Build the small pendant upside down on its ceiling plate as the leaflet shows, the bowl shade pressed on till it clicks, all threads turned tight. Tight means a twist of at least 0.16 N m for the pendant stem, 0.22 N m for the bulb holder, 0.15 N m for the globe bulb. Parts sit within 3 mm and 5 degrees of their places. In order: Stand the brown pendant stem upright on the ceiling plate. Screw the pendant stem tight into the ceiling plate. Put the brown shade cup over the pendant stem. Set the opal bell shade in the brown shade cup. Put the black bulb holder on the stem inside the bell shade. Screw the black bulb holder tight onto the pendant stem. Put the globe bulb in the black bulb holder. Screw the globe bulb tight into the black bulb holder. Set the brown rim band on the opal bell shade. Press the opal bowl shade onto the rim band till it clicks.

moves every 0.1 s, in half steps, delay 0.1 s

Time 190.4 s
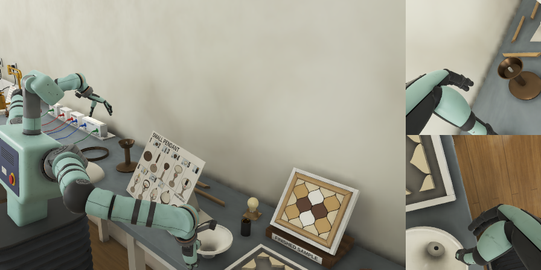C520 R492689499524553581485585449036t513515605i517563606m504564605e411628481 L367642713500600500405500469080t513511603i518411604m503410605e274618704

R514526535
R507520531
R505514526
R502506518
R499500508
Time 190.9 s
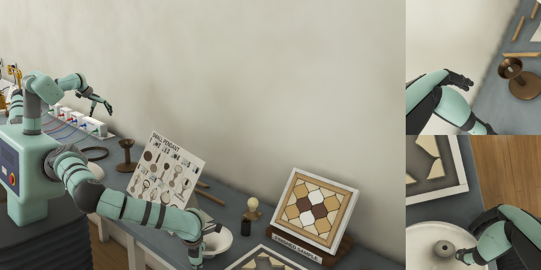C520 R496696507524553582485585450036t513515605i517563606m504564605e417630484 L367642713500600500405500469080t513511603i518411604m503410605e274618703

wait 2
Rt500504500i500497500m500497500
Rt500507500i500494500m500495500
hold
Rt500506500i500494500m500495500
Rt500506500i500494500m500495500
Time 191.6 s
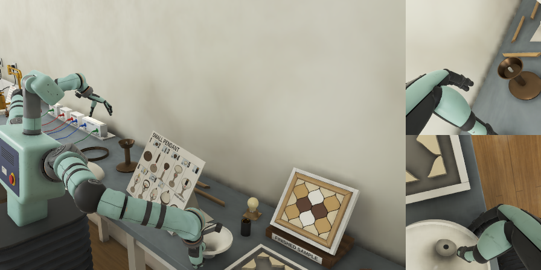C520 R496696508524553582485585450026t513520605i517559606m504560605e418630484 L367642713500600500405500469080t513511603i518411604m503410605e274618703

Ri500494500m500495500
Rt500506500i500494500m500495500
Rt500506500i500494500m500495500
Rt499506500i500494500m500495500
Rt499506500i500493500m500495500
